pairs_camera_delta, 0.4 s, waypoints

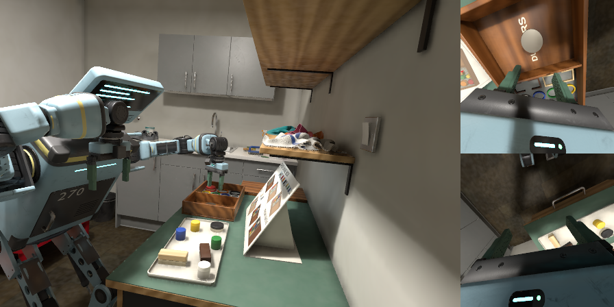R -365 84 762, -9 98 15, 39 -10 92, 110. L -76 159 1233, -9 98 15, -76 -17 63, 64. Base. Camera 1259, 9 -98 -15

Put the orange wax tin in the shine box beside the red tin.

R: position x=+0 y=+0 z=+0 | L: position x=-10 y=+21 z=-37 rotation rx=+1.0 ry=-9.6 rz=-1.5 grip=+4
